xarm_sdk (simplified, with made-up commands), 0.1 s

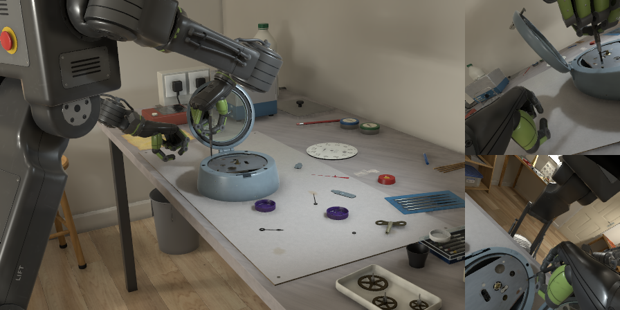R 409 -77 126, -7 2 -100, -96 27 7, 0, tips 18 35 106, 19 53 108, 6 45 62, -10 43 56, -22 42 51. L 450 78 26, 22 -29 -93, -91 29 -31, 3, tips 17 -34 107, 18 -60 107, 6 -43 74, -10 -40 66, -21 -39 59. Base. Camera -620 -997 554, 73 60 -33, 62 -78 -4
right.set_servo_cartesian([409.0, -77.3, 125.5, 175.8, -0.3, -105.4])
right.set_gripper_position(0)
right.move_thumb(18.1, 35.3, 106.0)
right.move_index(18.9, 52.9, 108.3)
right.move_middle(6.2, 44.6, 62.5)
right.move_ring(-10.1, 43.3, 55.8)
right.move_little(-21.9, 41.8, 50.5)
left.set_servo_cartesian([449.6, 78.4, 25.6, -161.7, -11.6, -111.5])
left.set_gripper_position(23)
left.move_thumb(17.4, -33.9, 106.6)
left.move_index(18.3, -59.6, 107.4)
left.move_middle(6.1, -43.4, 74.2)
left.move_ring(-10.0, -40.2, 66.2)
left.move_little(-21.4, -39.3, 59.4)
base.move(0.0, 0.0, 0.0)

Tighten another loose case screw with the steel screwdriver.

right.set_servo_cartesian([408.9, -77.2, 125.4, 175.8, -0.3, -105.5])
right.set_gripper_position(3)
right.move_thumb(19.3, 47.3, 100.0)
right.move_index(21.2, 40.6, 100.0)
right.move_ring(-10.2, 43.5, 55.7)
right.move_little(-21.5, 41.8, 50.5)
left.set_servo_cartesian([449.6, 78.5, 25.7, -161.7, -11.5, -111.5])
left.set_gripper_position(26)
left.move_thumb(17.3, -33.7, 106.7)
left.move_index(18.2, -59.8, 107.5)
left.move_middle(6.0, -43.3, 73.4)
left.move_little(-21.1, -39.3, 59.5)
base.move(0.1, 0.1, 0.0)
